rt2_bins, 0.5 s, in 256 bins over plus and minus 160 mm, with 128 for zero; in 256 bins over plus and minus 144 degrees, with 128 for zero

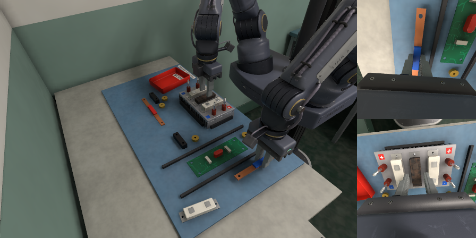R 411 -53 94, 0 0 -100, 2 100 0, 33. L 438 255 37, 0 0 -100, -2 -100 0, 15. Base. Camera 804 458 551, -34 -65 -68, -85 52 -6

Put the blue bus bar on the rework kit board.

0 128 128 128 128 128 128 178 128 127 128 128 128 128 255 128 128 128
